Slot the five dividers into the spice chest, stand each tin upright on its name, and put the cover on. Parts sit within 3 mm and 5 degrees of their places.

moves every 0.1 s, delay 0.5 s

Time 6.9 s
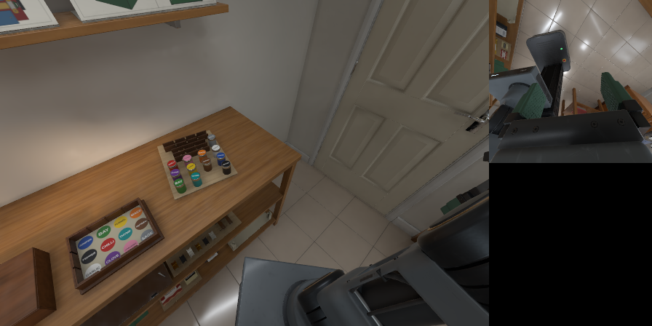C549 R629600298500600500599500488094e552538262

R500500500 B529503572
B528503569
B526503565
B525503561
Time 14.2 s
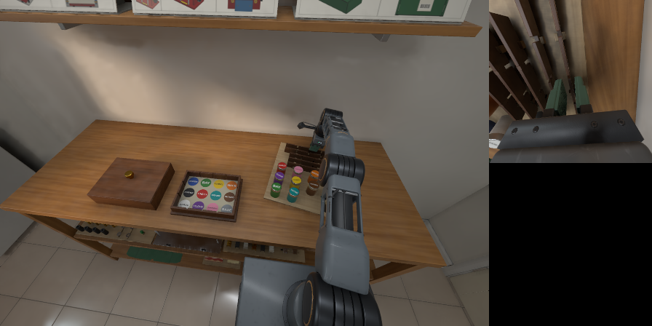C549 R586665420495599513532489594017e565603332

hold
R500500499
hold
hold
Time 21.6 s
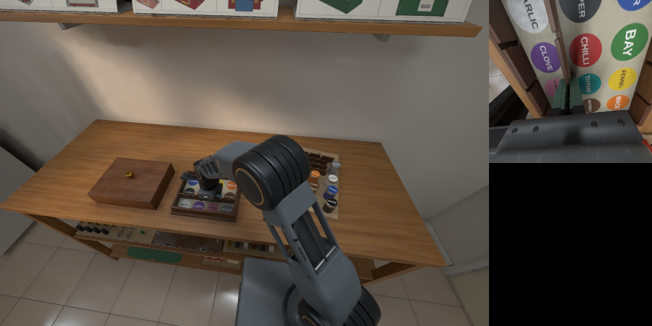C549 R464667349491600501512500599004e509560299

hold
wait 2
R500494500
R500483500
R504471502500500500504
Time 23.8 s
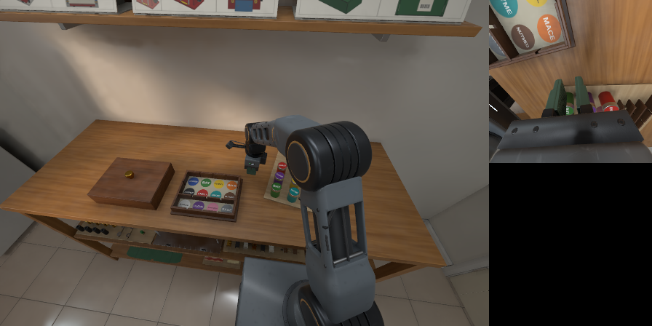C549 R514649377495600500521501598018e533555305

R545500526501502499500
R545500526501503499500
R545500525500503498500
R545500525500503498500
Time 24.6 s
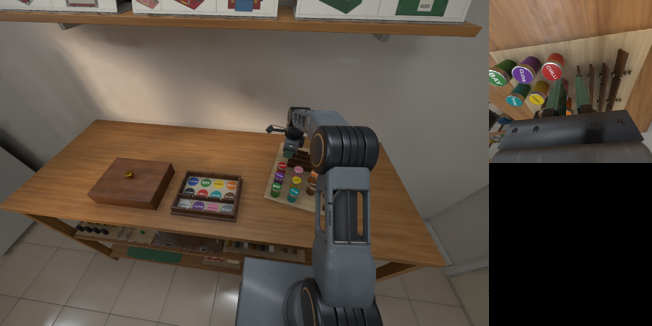C549 R552649398498600500529500596018e549568320

R519518512
R508515506
R502507502
hold
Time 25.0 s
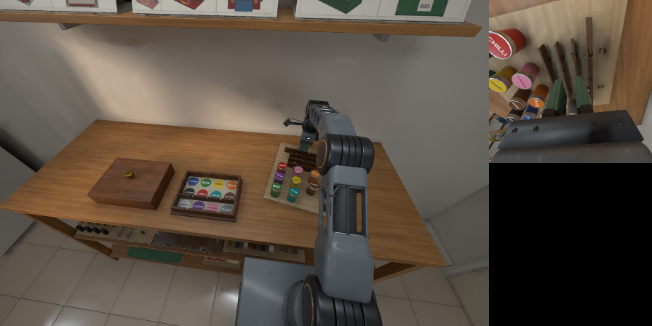C549 R572651409499600500532501595018e558584328

hold
hold
hold
R500509501
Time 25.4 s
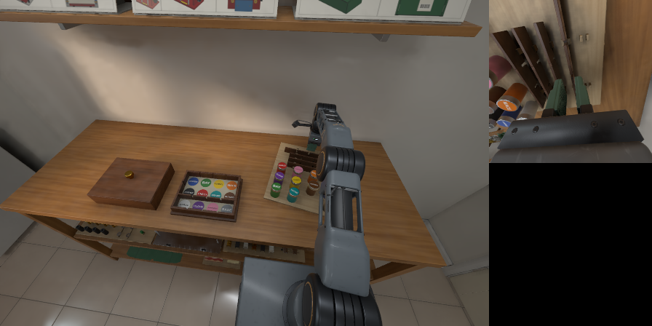C549 R580657413500600500533500594018e561593331

R499519501
R499521501
R499518500500499500500
R500514500
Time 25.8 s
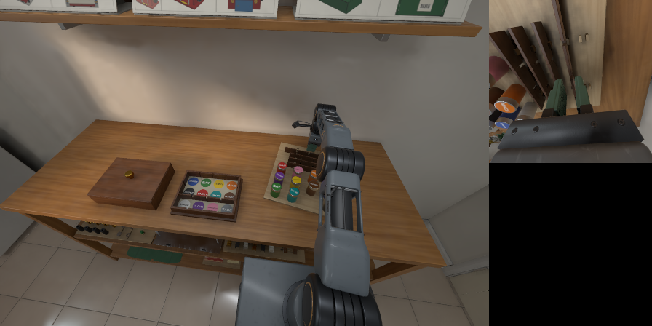C549 R579657413500600501533499594018e560593331

R500511500
R500506500
hold
hold
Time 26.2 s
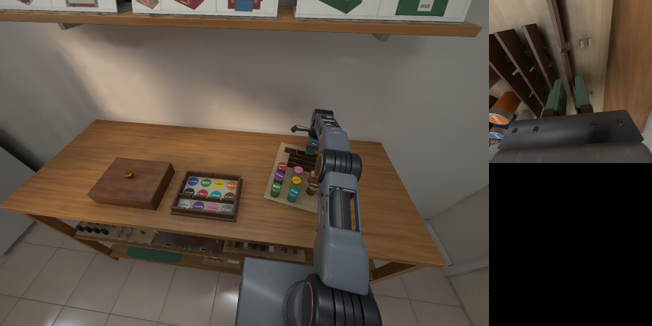C549 R579665413500600501532499595018e560597332

R500499500500500500482
hold
hold
hold
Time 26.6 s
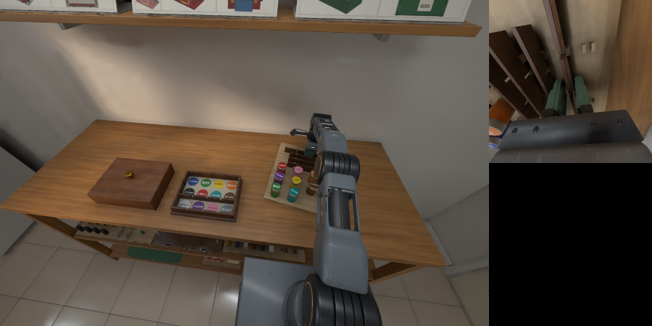C549 R579668413500600501532499595018e561598332

hold
hold
hold
hold
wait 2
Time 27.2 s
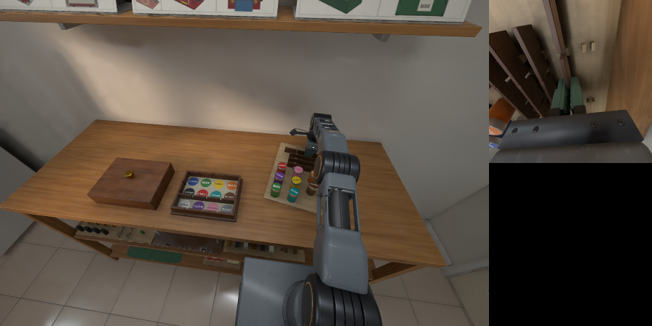C549 R579668413500600501532499595005e561598332

R500494500
R500487500
R496479498
R490476495
R477475490
R464477484
R456482481500498500500
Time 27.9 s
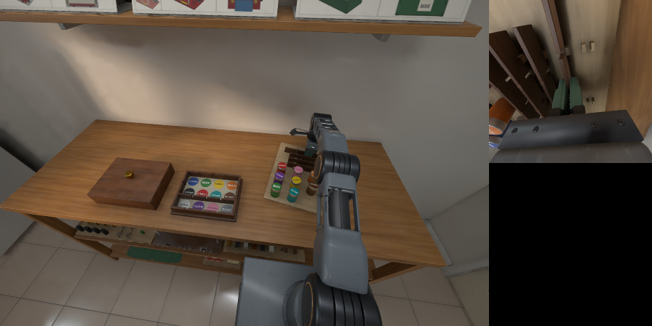C549 R579667413500600501532499595004e560597332

R454488480500497500500
R454492480499497501500
R453494480499497501500
R453496480500497500500
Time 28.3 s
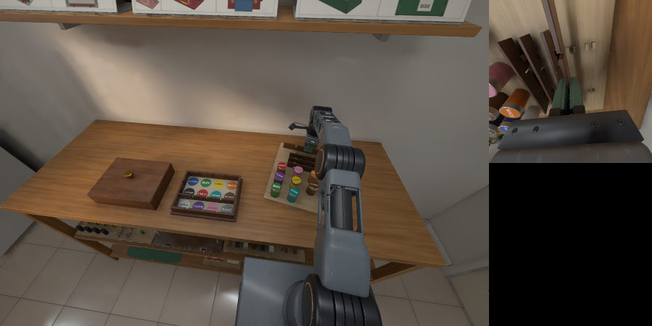C549 R572656410500600501532499595004e555582328

R453498480500498500500
R453498480499498500500
R453498480499497500500
R453498480500497500500
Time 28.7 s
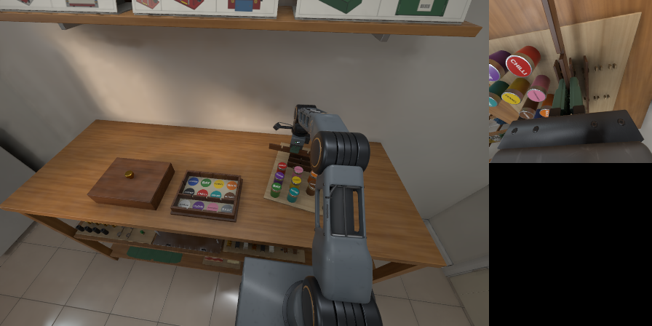C549 R551651402500600501528500596004e546569321

R453497481500497501500
R453497481500497501500
R453498480499497500500
R453498479499497500500
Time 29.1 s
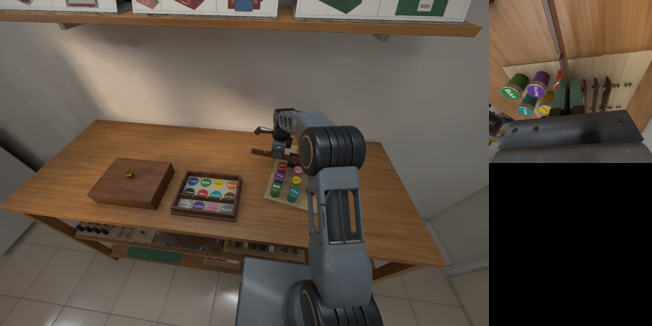C549 R530650393501600500525500597004e537563315

R453497480500498500500
R453497481500498500500
R453498480500497501500
R453499480500497501500
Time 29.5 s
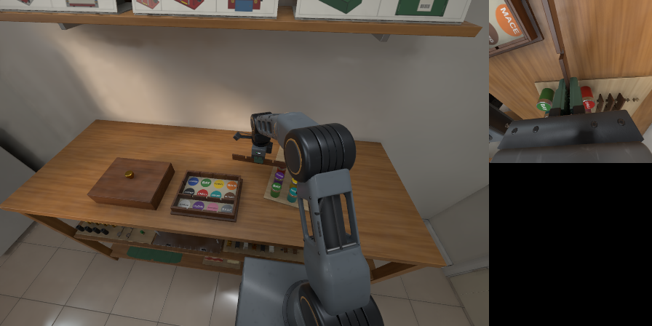C549 R507649383500600500519500598004e528560310

R454500481500497500500
R455506482
R460511483
R473516489
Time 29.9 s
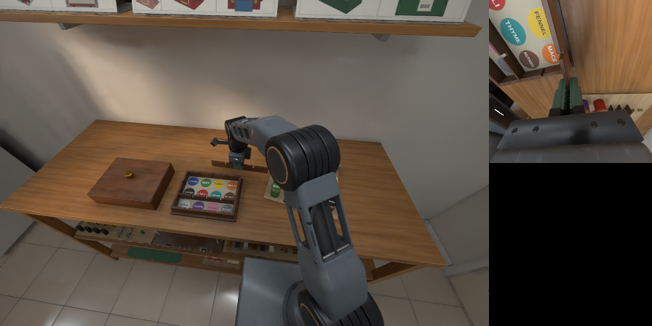C549 R488648375501600500516500599004e520559305

R487518495
R496512499
R499504500
hold
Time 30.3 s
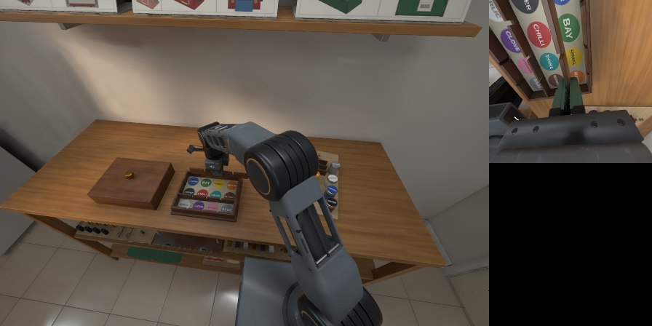C549 R466650365501600500513500599004e511562303

hold
hold
hold
hold
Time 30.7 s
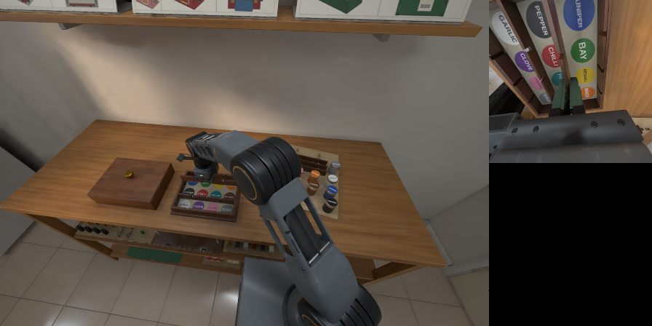C549 R462655364500600500513500599004e508565304

R500503500499499501500
R499506501
R499506501
R499505500
R500503499
R501502499
R501501500
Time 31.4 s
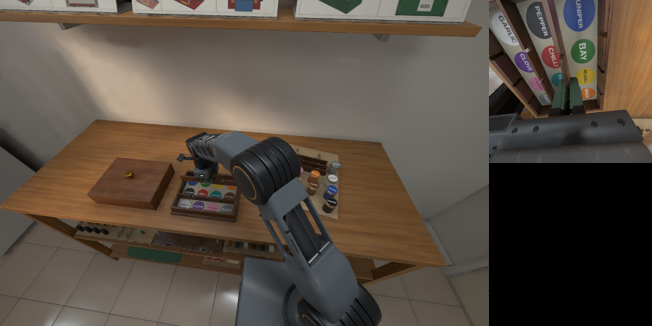C549 R462657364500600499512501599004e508566305

R501501501
hold
R500501501
R499501500
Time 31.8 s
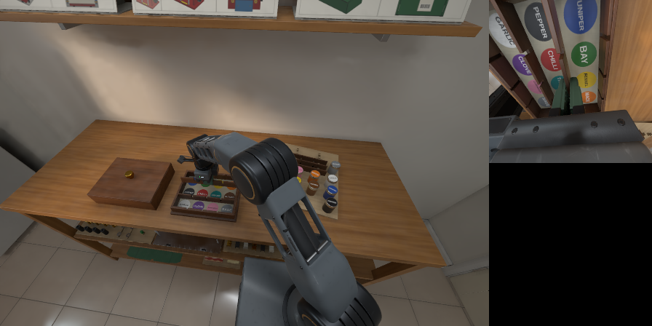C549 R462658364500600499512501599004e507566305

hold
R499501499
R500501499
R501501499
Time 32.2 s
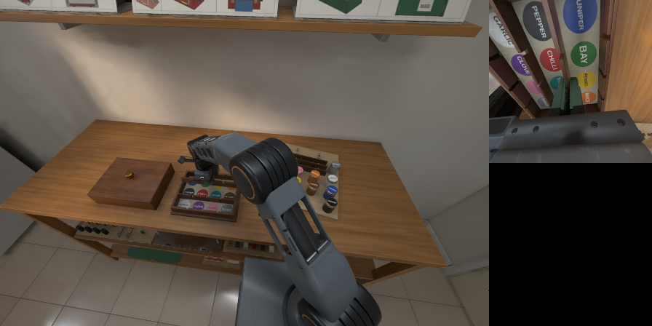C549 R462659365500600499512501599004e507566306

R501500500
hold
hold
hold
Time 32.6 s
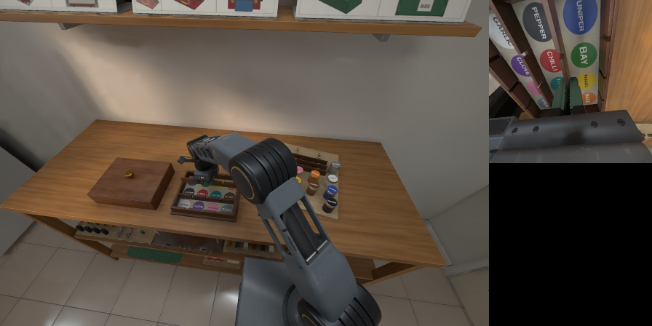C549 R462659364500600500512501599004e507567306

R501504500
R502507499
R501510499500500499500
R501511499
R501511499
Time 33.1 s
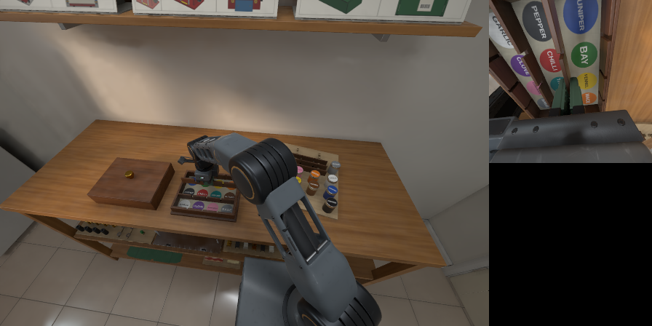C549 R462659364500600499512501599004e507567306

R501510499
R501508499
R501506499
hold
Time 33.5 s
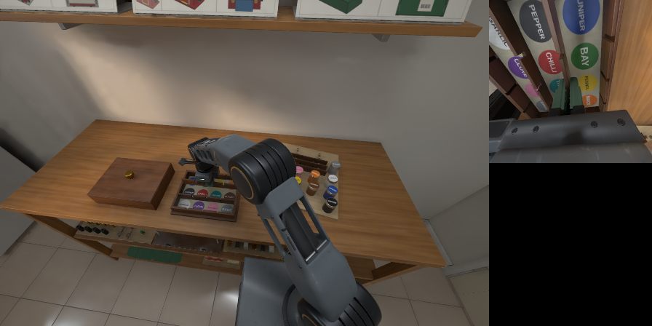C549 R462663364500600500512500599004e506568306

hold
R501501500
hold
R500500500500500500500
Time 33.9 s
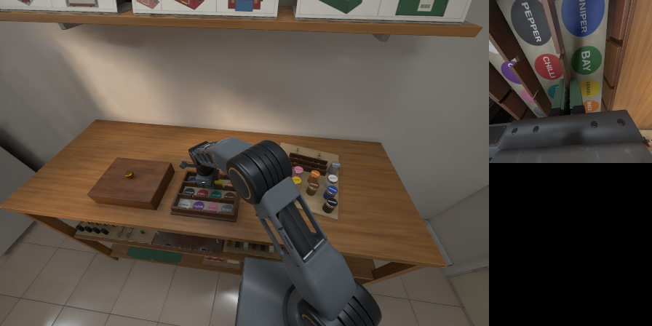C549 R462667364500600500512500599004e506570307

hold
hold
hold
R500500500500500500510
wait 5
R500499500
R501490500
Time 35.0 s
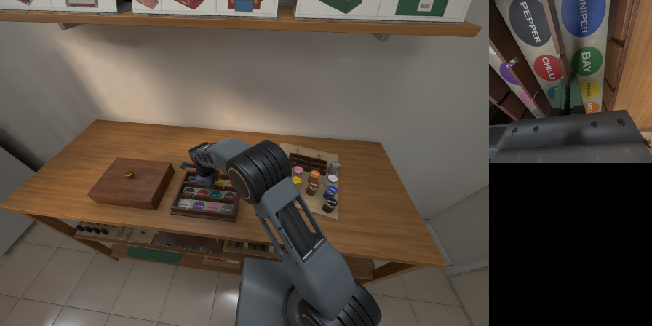C549 R462667364500600500512500599005e505570307

R502479500500500500504
R510469501
R520462504
R532466507
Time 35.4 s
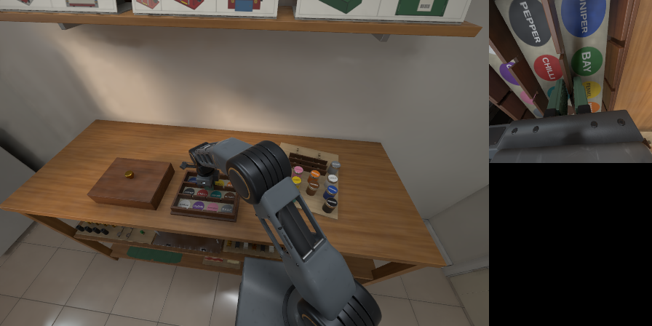C549 R462667364500600500512500599014e505570307

R542474510500501500500
R549484512500503500500
R551490512500503500500
R552494512500503499500
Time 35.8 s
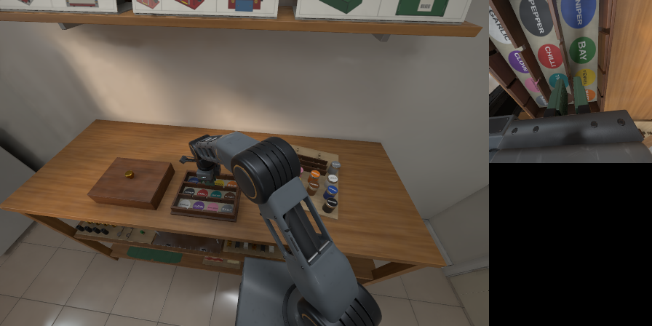C549 R467654365500600500512500599018e510563304

R551497512500504499500
R551499512500504500500
R552501512500503500500
R552502513500503499500
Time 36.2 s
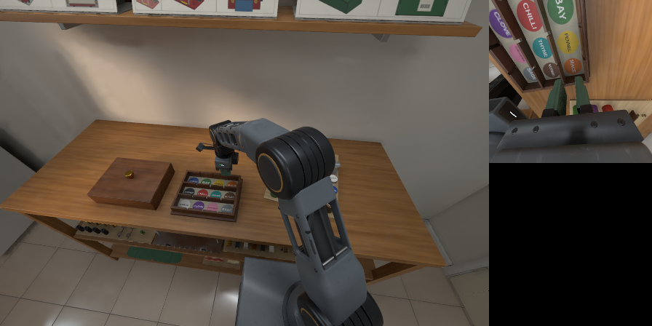C549 R490645371499600500516500599018e521556302

R552503513500504499500
R551503512500504500500
R552503512500504500500
R552503512501503499500
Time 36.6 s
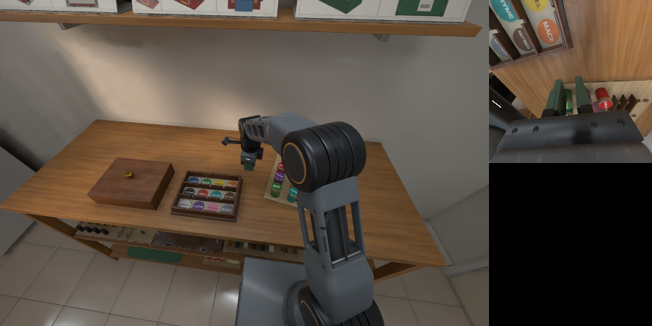C549 R510645376499600500521500598018e531554303

R552504513501503499500
R551504513500504500500
R551505513500504500500
R549509512
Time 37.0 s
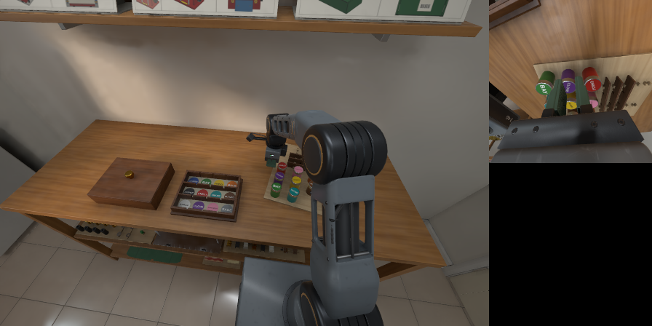C549 R533646381499600500526500596018e540555306

R546514511500501499500
R533518508500501499500
R518520505
R507514502
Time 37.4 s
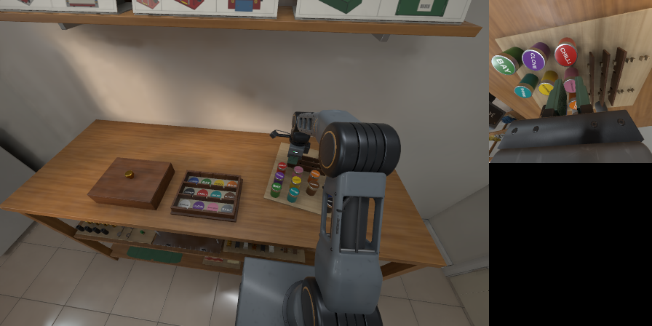C549 R559649387500600500532500595018e549559311

hold
hold
hold
hold
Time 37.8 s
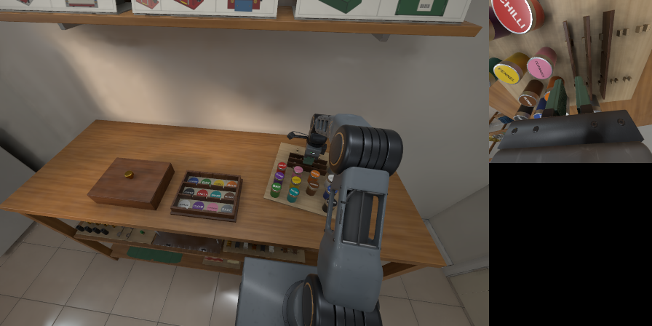C549 R571656390500600500533500594018e556565316

R500510501501500501500
R500519502
R500521502
R500518501
R500515500
